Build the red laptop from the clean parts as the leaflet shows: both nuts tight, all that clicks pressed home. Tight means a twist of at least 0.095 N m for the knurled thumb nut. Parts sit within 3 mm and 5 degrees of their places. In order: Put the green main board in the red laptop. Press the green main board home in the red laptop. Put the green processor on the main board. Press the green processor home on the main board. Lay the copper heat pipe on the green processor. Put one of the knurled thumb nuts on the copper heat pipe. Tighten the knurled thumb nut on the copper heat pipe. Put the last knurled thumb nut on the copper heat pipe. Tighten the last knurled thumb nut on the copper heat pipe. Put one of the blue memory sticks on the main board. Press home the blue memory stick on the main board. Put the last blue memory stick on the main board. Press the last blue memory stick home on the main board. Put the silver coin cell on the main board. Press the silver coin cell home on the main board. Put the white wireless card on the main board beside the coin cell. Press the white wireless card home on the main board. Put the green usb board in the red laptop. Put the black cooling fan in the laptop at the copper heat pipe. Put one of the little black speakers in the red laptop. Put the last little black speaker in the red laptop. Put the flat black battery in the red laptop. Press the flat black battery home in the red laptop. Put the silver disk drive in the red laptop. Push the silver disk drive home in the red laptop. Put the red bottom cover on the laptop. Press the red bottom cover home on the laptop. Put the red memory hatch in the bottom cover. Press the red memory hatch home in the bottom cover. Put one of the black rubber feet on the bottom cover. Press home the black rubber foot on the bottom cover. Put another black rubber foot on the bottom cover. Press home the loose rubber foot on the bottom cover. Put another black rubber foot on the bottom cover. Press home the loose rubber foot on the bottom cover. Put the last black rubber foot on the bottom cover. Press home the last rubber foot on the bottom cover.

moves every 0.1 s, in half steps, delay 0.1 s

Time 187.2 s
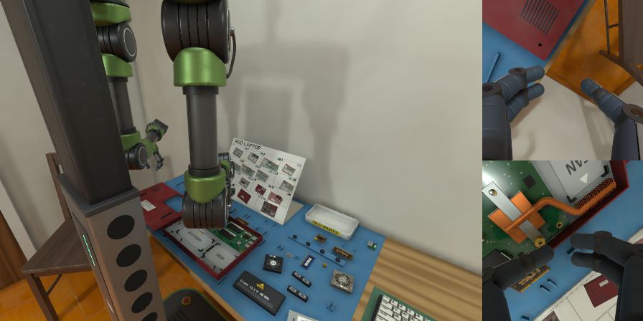C524 R478646450479592532450462578017t500482630i512516631m488516631e480577360 L378632529500600500402500520042t500530646i512471646m488471647e397578439

R486500480500342500500
R492500476501342498500
R496498476501342498500
R501498476501342498500
R505500476501344498500
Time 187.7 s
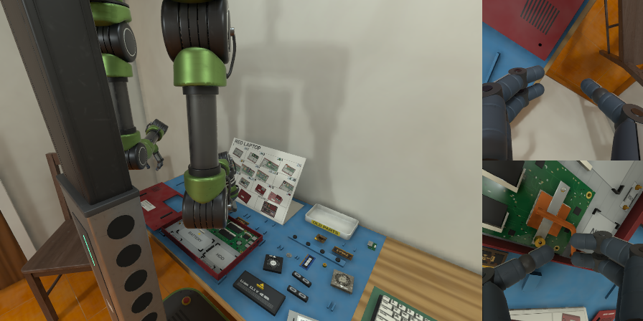C524 R475645445463592491410462479017t500482630i512516631m488516631e480577360 L378632529500600500402500520042t500530646i512471646m488471647e397578439

R511500478501344498500
R514502480501344498500
R519504485501342498500
R518504491503370499500
R513504495503416499500
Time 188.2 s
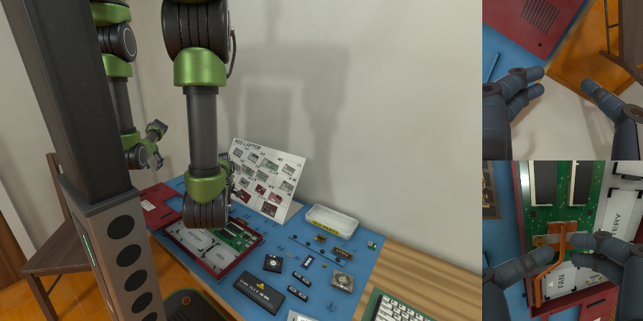C524 R478646441486592465466462414017t500482630i512516631m488516631e480577360 L378632529500600500402500520042t500530646i512471646m488471647e397578439

hold
R502500496500486500500
hold
hold
R499510497
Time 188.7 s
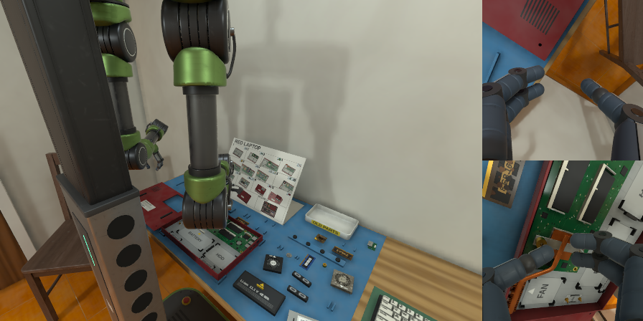C524 R479646441493593463482462409017t500482630i512516631m488516631e480577360 L378632529500600500402500520042t500530646i512471646m488471647e397578439

R499522497
R499530497
R498528499500508500500
R495520502500550500500
R487514503500596500500t500499501
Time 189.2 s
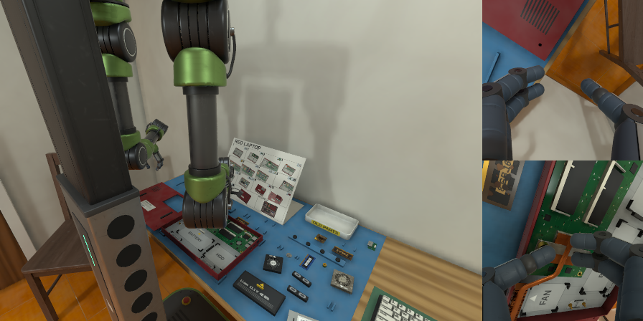C524 R479650442488593465470462412013t500486627i512516631m488516631e480577361 L378632529500600500402500520042t500530646i512471646m488471647e397578439

R485510504500634500500
R483508507500650500500t500496504
R486508511500656500500t500495505
R488508514498658499500t500494505
R494508517498658499500t500494505
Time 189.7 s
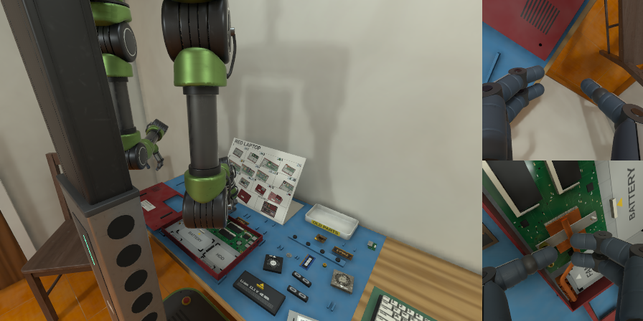C524 R476650444464593489412462472013t500486627i512516631m488516631e480577360 L378632529500600500402500520042t500530646i512471646m488471647e397578439

R498508517498658499500t500493506
R503510517497658501500
R507510517499658502500t500492506
R511510514499658502500t500492506
R514510512497660501500
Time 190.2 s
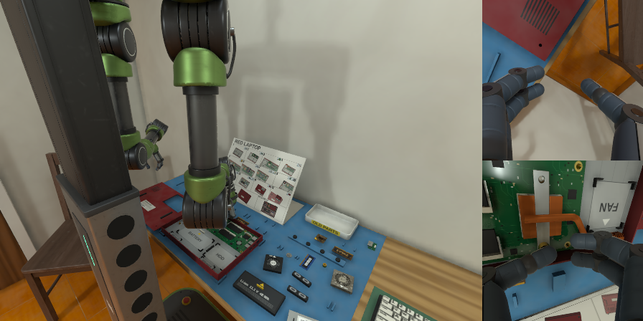C524 R477650449474592528435462566014t500485628i512516631m488516631e480577360 L378632529500600500402500520042t500530646i512471646m488471647e397578439

R517510506497660501500t500491507
R519512503497658501500
R521512499499658502500t500490507
R521512495499658502500
R519512489499658502500t500489507
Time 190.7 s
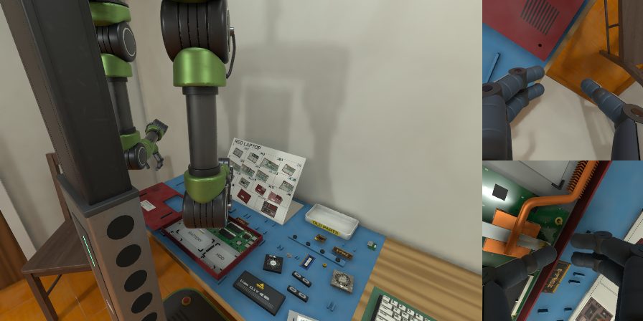C524 R482650450513592536530462587014t500485628i512516631m488516631e480577361 L378632529500600500402500520042t500530646i512471646m488471647e397578439

R516512486500660500500
R513512482500660500500t500488507
R511512478502660501500
R505512476502658501500
R501512476502658501500t500487507
